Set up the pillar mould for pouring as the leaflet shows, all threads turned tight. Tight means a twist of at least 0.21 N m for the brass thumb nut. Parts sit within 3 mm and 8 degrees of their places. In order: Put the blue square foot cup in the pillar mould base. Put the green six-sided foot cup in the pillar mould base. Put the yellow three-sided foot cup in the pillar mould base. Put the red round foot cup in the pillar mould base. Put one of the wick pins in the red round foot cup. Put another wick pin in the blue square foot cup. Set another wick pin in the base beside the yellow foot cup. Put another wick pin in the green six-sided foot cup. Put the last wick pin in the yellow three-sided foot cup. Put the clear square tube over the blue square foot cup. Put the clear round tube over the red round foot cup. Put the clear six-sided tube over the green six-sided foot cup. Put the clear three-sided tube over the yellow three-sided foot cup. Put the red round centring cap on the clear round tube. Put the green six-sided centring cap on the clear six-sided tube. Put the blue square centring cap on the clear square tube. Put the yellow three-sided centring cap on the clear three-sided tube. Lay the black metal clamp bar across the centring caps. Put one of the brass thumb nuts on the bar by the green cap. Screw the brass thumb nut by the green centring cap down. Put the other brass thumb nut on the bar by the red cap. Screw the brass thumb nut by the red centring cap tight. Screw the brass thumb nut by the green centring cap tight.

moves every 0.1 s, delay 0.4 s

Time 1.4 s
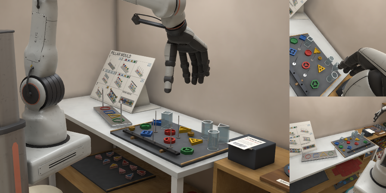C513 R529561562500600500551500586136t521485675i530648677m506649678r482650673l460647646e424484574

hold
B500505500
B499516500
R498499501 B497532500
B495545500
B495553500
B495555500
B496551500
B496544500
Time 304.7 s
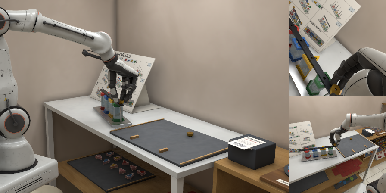C513 R474602671499600500569501572019t521547676i533587678m509588677r486558582l470558574e371515590

R499499500499524499500
R499499500499525500500
R500499500499527500500
R500499501499533500500
R500499501499540500500
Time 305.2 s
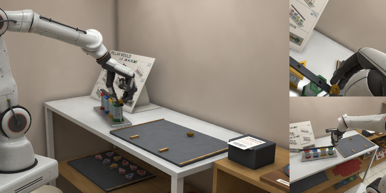C513 R474602671499600500593500536019t521547676i534587678m509588677r486560580l469559573e370515587

R500499500499545500500
R500499500499548500500
R501499501498550501500
R501499501498551501500
R501499500499553501500
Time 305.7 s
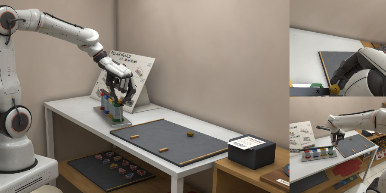C513 R474602671500600501598500478019t521547676i534587678m509588677r486561579l469560572e378514594

R501499499500553501500
R501499499499550501500
R500499500499540502500
R500500500500529501500
R500499499501514501500
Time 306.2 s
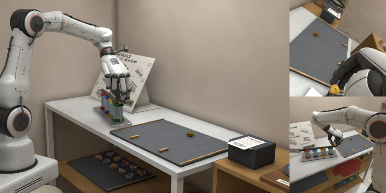C513 R474602672501600501538500408019t521546676i534587678m509587677r486561579l469560572e396519618

hold
hold
Rt501507498m500497499
R499497499500500500500t500503500i500499500m500499500
Rt500499500i500501500m500501500
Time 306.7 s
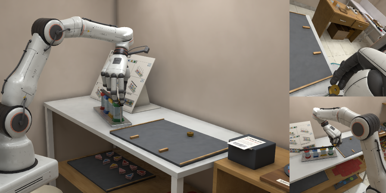C513 R475602672501600501475501403019t521546676i534586678m509587677r486561579l469560572e409527629

R500497500t500499500i500501500m500501500
R500496499t500498500i500502500m500502500
R500493499t500498500i500502500m500502500
R500483499t500495500i500505500m500504500r500500501l500500501
R501476498500498500500t500490500i500511500m500510500r500499502l500499502
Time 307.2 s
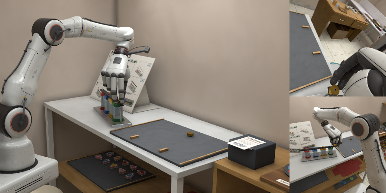C513 R475602672500600501475501403022t521545676i534587678m509588677r486561579l469560572e409527629

R509476493500491500500t500489500i499512500m500511500r500497509l501497507
R518482489500485500500r500498506l502495507
R522489487500482500500r500496506l501498507
R523493487500481500500r500497505l500500504
R522497487500482499500l500501504
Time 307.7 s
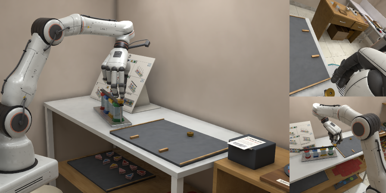C513 R475595672500600501476501403033t521539676i534593678m509593678r486561580l468560573e409527628

R523499487500481499500r500500503
R522499487500481499500r500501502
R523499487500482499500r500501502l501499501
R522499487500482499500r500501502l501499501
R522499487500481498500
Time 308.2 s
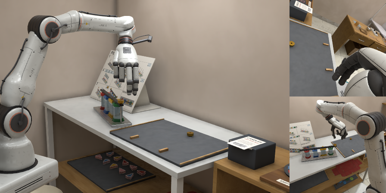C513 R488589665499600501512501401049t521531676i533602678m509601678r486555591l469556583e407524624

R522499487500481498500
R522499486501482499500
R522499487501482499500
R523499487501481499500
R522499487500481499500
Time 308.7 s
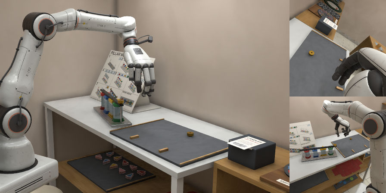C513 R500589658499600500546500411049t521531676i533602678m509601678r486557594l470555584e404521618

R522499487500481498500
R522499487501482498500
R523499487501482499500
R522499487501482499500
R522499487501482498500
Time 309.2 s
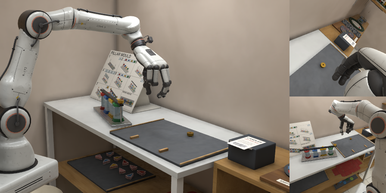C513 R513589651498600499574501433049t521531676i533602678m509601678r486557594l470555584e401519611

R522499487501481498500
R522499487501481499500
R523499487501481499500
R523500487501482499500
R522502487501482499500
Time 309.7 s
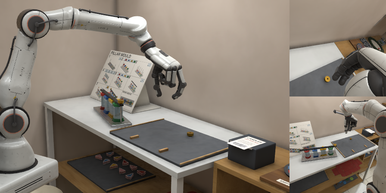C513 R525589644499600499593501463049t521531676i533602678m509601678r486557594l470555584e401518607

R522505487501482499500
R521513488501483498500
R520521489501485498500
R515531491501488499500
R511537493501491500500
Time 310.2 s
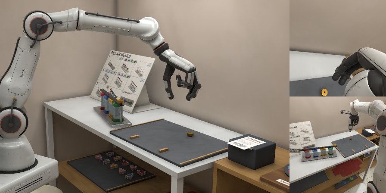C513 R538590637498600499600502498049t521531676i533602678m509601678r486557594l470555584e406519604

R506539496501494500500
R503537497501497499500
R500530499
R499522500
R499512500
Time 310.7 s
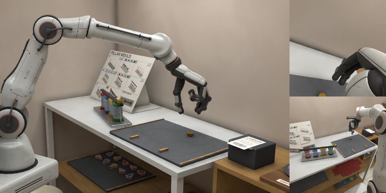C513 R547605633499600499597501523049t521531676i533602678m509601678r486557594l470555584e416523602

hold
hold
hold
hold
R498509500t501502500i500496499m500498500
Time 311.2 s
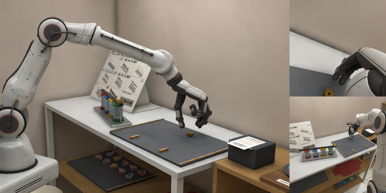C513 R548618632499600500597501524049t521531676i533602678m509601678r486557594l470555584e419525602

R498519499t501504500i500494499m500496500
R499522499i500495500m500496500
R499515500t500504500i500497500m500496500
R499508500t500503500i500497500m500496500
Rt500503500i500496500m500496500
Rt500503500i500496500m500496500
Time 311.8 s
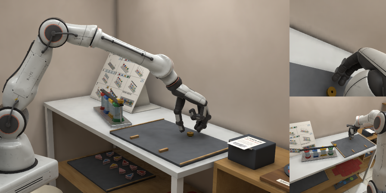C513 R548623632500600500597501524043t522534676i533597677m509598678r486557594l470555584e420525602

Rt500504500i500496500m500496500
Ri500496500m500496500
Rt500504500i500496500m500496500
Rt499504500i500496500m500496500
Ri500496500m500496500
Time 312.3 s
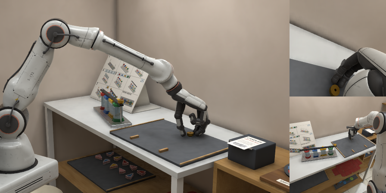C513 R548626632500600500597501524033t522538676i533592678m509592678r486557594l470555584e422526603

Rt500504500i500496500m500496500
Rt500499500i500501500m500499500
Rt500504499i500499499
Rt501507498i499498499m500498499r500501497l500501497
Rr500500496l501500496
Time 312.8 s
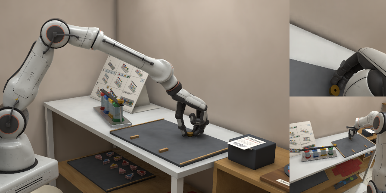C513 R548626632500600500597500524022t521543677i534587678m509587678r486557594l470555584e422526603

R499497500t500505499r500500496l501501496
R499487500t500505499i500497499r500500496l501501496
R498473501r500500496
R497460502500498500500t500506498i500496499m500496498r500501496l500501497
R495451504500497500500t500507498r500501496l500501497
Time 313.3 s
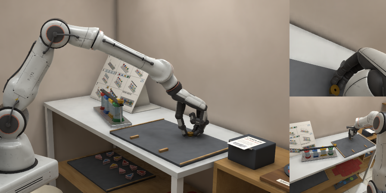C513 R548626632500600500597500524021t522545676i533587678m509586678r486557590l470556581e422526603

R492447508500495500500t500508498i499495499r499501496l500501497
R487449513500492500500m499496499r499501496l500501497
R481457519500487501500l500501497
R476466524500484501500r500502498
R474478528501482501500
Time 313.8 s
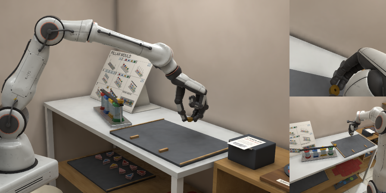C513 R546608633500600500596500527020t522545676i534586678m509586677r487558584l470558576e417523602

R472489529501481501500r500502498
R472497529500481501500
R473499529501481500500
R473500528501482501500
R473500528501482501500
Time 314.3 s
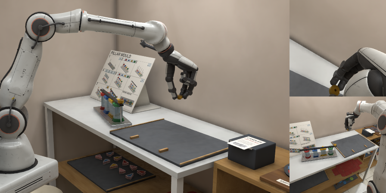C513 R535590646500600499585500552020t521545676i533586678m508585678r486559581l469559573e409520602

R472500528501481501500
R472501528501481501500
R473500529501482501500
R473500529500482501500
R473500528500481501500
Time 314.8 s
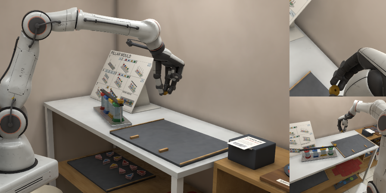C513 R521589661501600499562500578020t521545676i533586678m508585678r486560580l469559573e405519603

R473501528501481501500
R473501529501482501500
R472500529500482502500
R473500528500481501500
R473500528501481501500
